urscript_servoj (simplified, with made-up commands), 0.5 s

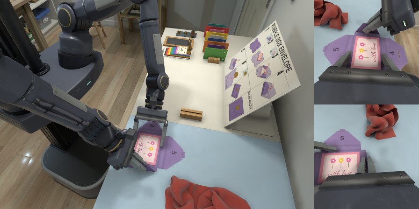R joints 3 51 4 112 30 -29 122, 559 -160 27, 65 5 -76, 24 -96 14, 7. L joints -1 65 7 93 70 24 39, 528 -58 16, 19 -75 -63, -97 -24 0, 94. Torso joints 525. Base. Camera 715 -389 650, -28 60 -75, 90 43 1
right: servoj([0.0537, 0.8892, 0.0679, 1.9594, 0.5228, -0.5006, 2.1216])
right: rq_move(240)
left: servoj([-0.0181, 1.1335, 0.1181, 1.6158, 1.2285, 0.4215, 0.6852])
left: rq_move(36)
set_torso([0.525])
set_base([0.000, 0.000, 0.0000])

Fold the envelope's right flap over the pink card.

right: servoj([0.1186, 0.8723, 0.1125, 1.9524, 0.4770, -0.4424, 2.1525])
right: rq_move(236)
left: servoj([-0.0256, 1.1465, 0.1071, 1.6107, 1.2245, 0.4082, 0.6920])
set_base([0.000, 0.000, 0.0003])
